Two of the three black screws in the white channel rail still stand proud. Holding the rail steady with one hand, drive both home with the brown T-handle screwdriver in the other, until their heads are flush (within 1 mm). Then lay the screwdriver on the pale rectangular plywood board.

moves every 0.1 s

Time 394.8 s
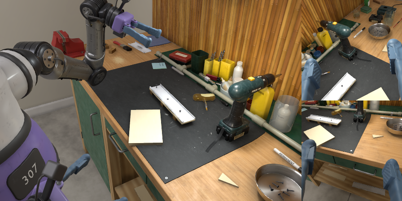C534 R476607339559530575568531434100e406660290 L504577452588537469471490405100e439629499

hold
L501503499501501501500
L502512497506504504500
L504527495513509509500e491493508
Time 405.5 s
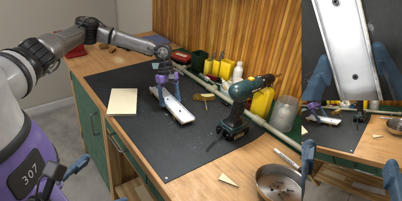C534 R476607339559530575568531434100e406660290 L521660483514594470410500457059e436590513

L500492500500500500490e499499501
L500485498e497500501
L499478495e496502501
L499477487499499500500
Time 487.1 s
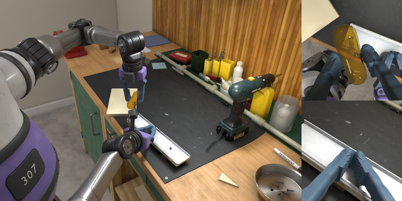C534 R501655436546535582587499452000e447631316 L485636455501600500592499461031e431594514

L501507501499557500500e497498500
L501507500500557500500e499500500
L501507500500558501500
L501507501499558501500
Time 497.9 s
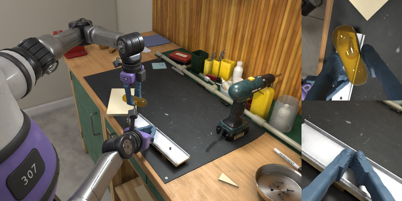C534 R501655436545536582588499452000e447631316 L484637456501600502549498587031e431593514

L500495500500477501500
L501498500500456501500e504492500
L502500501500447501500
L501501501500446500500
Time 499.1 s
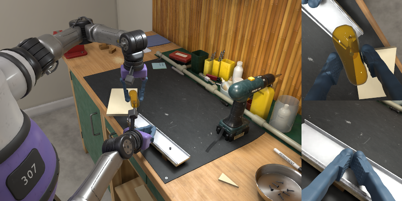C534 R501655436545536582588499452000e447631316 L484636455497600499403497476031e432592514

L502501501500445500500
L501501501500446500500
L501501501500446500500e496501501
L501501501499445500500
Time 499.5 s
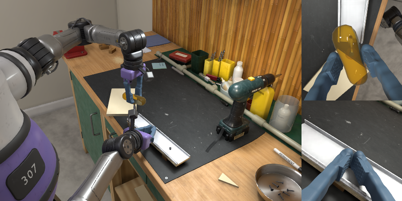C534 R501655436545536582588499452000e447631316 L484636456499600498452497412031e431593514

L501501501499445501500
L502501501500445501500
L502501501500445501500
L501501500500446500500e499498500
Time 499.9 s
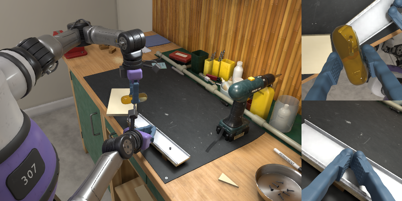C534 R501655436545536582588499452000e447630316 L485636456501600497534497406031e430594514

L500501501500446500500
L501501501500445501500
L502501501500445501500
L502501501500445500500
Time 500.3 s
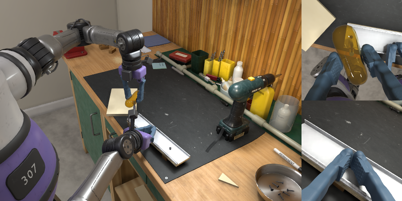C534 R501655436545536582588499452000e447631316 L485636456502600499592497462031e430594514

L501501501500445500500
L500501501500449501500
L501501501500469501500
L501501501500489500500
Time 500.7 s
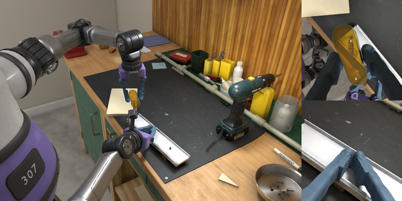C534 R501655436545536582588499452000e447631316 L484636456502600500598498520031e430594514

hold
hold
L501504500500493501500e500496501
L502507500500486501500e501495501
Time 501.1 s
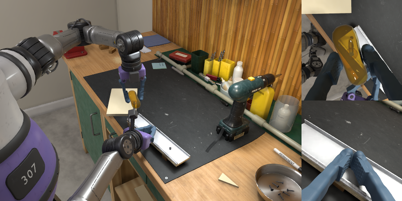C534 R501655436545536582588499452000e447630316 L484636456502600501596498528031e430594514

L502510500500490500500e499499501
L502510501e499500500
L500510501499505501500
L500510501499513501500
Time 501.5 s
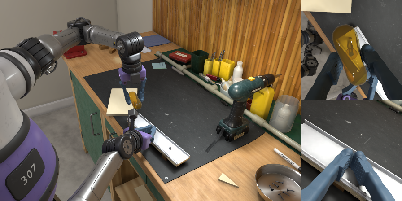C534 R501655436545535582588499452000e447630317 L485637456504600501596496528031e430593514

L499510501499530501500
L499509501500547502500
L499509501500555502500
L500510502500557502500
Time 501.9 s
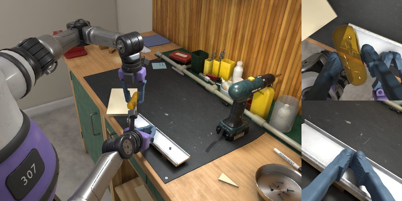C534 R501655436545535582588499452000e447631317 L485638455503600498592496461031e429594514

L500510502501557501500
L500509502501557501500
L500505501500557501500
L501505502500556500500
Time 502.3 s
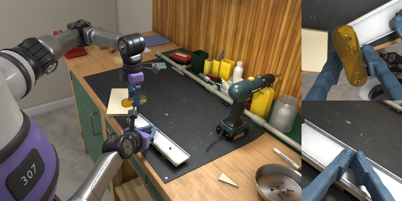C534 R501655436545535582588499452000e447631317 L484639455500600497531497405031e429595514

L501505502500556500500
L501505502500556500500
L501505501500557500500
L501504501500557500500
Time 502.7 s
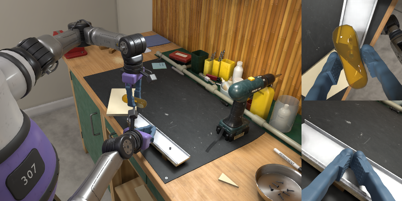C534 R501655436545536582588499452000e447631317 L485639455499600498449498414030e430595514

L501504501500556500500
L501504501500556500500e501495501
L501503502500557500500
L501503502500557501500
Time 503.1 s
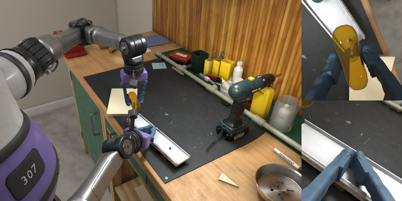C534 R501655436545536582588499452000e447630317 L484639455498600499404498471030e431593514

L501503501500556500500
L501503501500556500500
L501503501500556500500
L502503501500556500500
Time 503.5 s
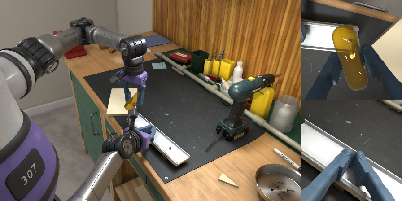C534 R501655436545536582588499452000e447630317 L484640455498600502421497561030e432593514

L502503501499556500500e500497500
L502503501499557500500
L501503501500557499500
L502503501499556499500
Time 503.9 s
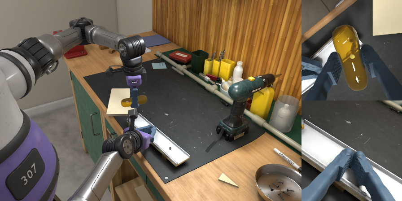C534 R501655436545536582588499452000e447630317 L484640455500600503494497600029e432592514

L501503501499556500500
L501503501500553500500
L501503501500533500500
L501503501500512501500
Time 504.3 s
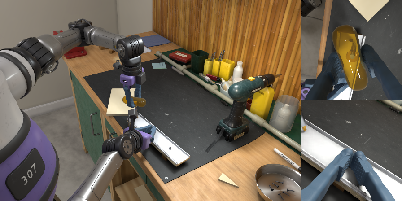C534 R501655436545536582588499452000e447630316 L484640456502600502551497586029e431594514

hold
hold
R502507499 L501494500
R502499499 L501485501
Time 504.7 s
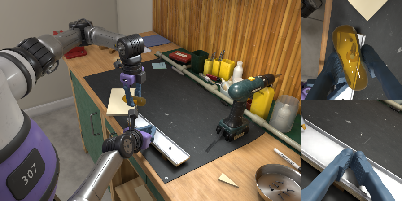C534 R501655436545537581587500451000e447630316 L484638456501600502552497585029e431594514

R502487499 L501478501
R500477500 L500477500
R499484500 L500485500
hold
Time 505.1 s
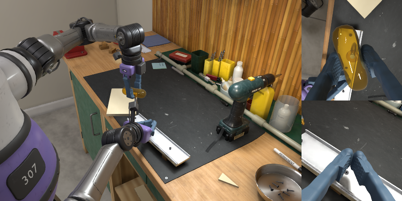C534 R501648436545538581587500451000e449627316 L485630456501600502552498585029e433593514

hold
hold
R500500500
hold
L499500499
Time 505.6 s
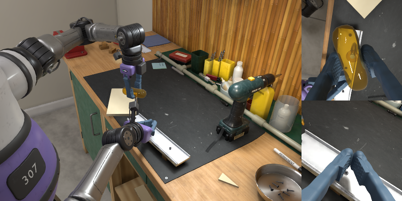C534 R501648436545538581587500451000e449627316 L485630456501600502552498585029e433592514

hold
L500500499
hold
hold
hold
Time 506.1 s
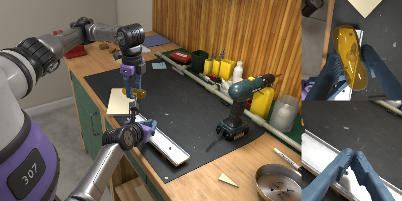C534 R501648436545538581587500451000e449627316 L485630456501600502552498585029e433592514

R499495498500500500540e503496497 L500497499499500500500
R497490495500500500540e504495492 L500494498499499500500
R493484487500500500540e503496484 L501491493498497502500
R489479478500500500540e502497475 L502490486496495504500
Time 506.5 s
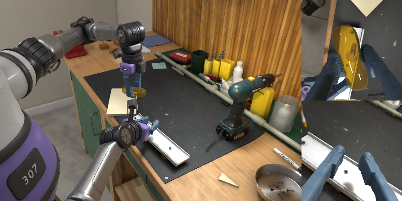C534 R500644433545538581587500451036e450626312 L485628454500600500550500586029e434591514

R485475470499500499519e502497468 L503490477493491506500
R482475465497501499500e501496464 L503491470491488508500
R482475462495502497500e501491465 L504493465489487509500
R483474460492503495500e503484467 L505495461487485510500
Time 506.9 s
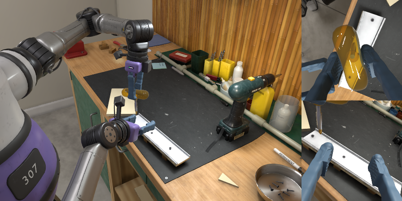C534 R492633418548540578586496450055e451623297 L486624442489599487535516592029e442580511

R484474460489504494500 L506496460486484510500
R485474460487504494500 L506496460486484510500
R485474460487504493500 L506495459487484510500e517490491
R485474460487505493500 L506495459487484510500e516493491
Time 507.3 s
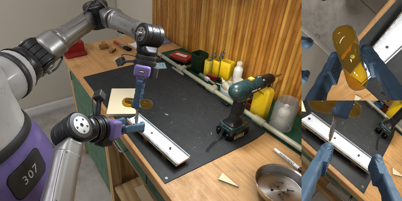C534 R485621400556548567582478447055e452613285 L489622424480592465508537593029e451573507

R485474459487505493500 L506496459486484511500e514488490
R485474459487505493500 L507495460486484510500e512486490
R486473459487505493500 L507494460486484510500
R486474460486505493500 L506495460486484510500e512491490
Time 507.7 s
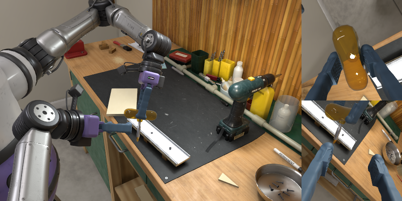C534 R478609382567552553574460447055e453600276 L491620406477579443479553582029e457567502

R487475462486505494500 L507495460487484510500
R490478465488505494500 L507494460487484510500e514493488
R499487475490504495500 L508495460486484510500e513494489
R508498487493502497500 L507495462487484510500e514494486
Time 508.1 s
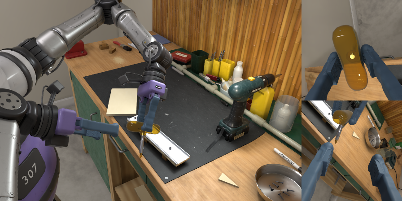C534 R474601368574554539567444451055e452588270 L494618388482563424452562563029e464563496

R518508499496501498500 L507496467489486509500e513496488
R522514507 L505497473491489507500e511501491
R518513508 L503497481493492505500e507502495
R511509506 L502498488495494503500e504502497
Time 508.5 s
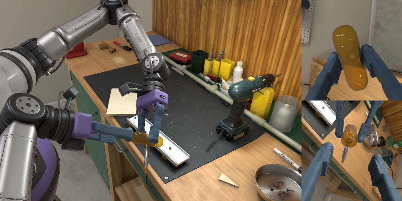C534 R483605369576554537565441452055e452590271 L497617376489550414436562545029e469562491

R505504503 L501498494e502500498
hold
R500500500
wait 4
L500499500
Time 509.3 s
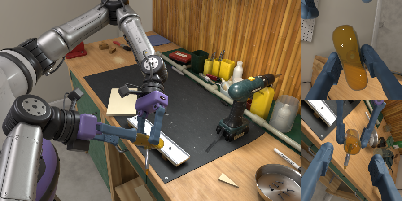C534 R484606370576554537565441452055e452590271 L497616374491548413434562542029e469562491

hold
hold
hold
R504502502
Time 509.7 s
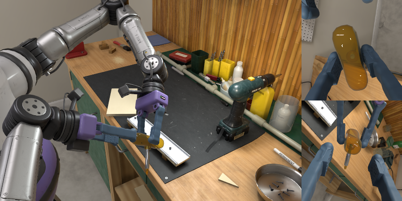C534 R484606370576554537565441452055e452590271 L497616374491548413434562542029e469562491

R509504504499500501500
R513507506499499501500
R516509507499499501500
R515510507
